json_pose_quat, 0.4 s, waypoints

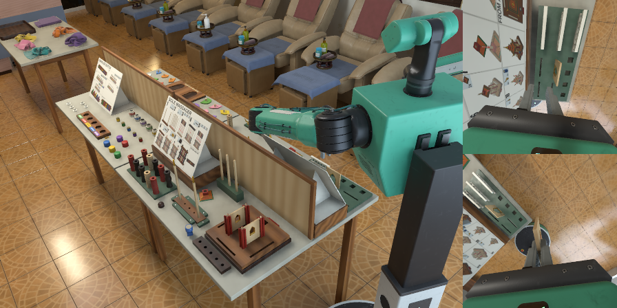R 451 -278 1230, 1 1 -100, -13 -99 -1, 5. L 544 32 1050, -2 1 -100, 30 -95 -1, 26. Base. Camera -892 757 2166, 81 -16 -57, -24 -97 -7
{"right": {"position": [0.451, -0.278, 1.230], "rotation": [0.004, -0.998, 0.065, -0.003], "gripper": 0.005}, "left": {"position": [0.544, 0.032, 1.050], "rotation": [0.004, -0.988, -0.152, 0.007], "gripper": 0.026}, "base": [0.000, 0.000, 0.000]}

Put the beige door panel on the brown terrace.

{"right": {"position": [0.456, -0.362, 1.315], "rotation": [0.003, -0.988, 0.152, -0.001], "gripper": 0.000}, "left": {"position": [0.565, -0.030, 0.935], "rotation": [-0.001, -0.980, -0.200, 0.000]}}
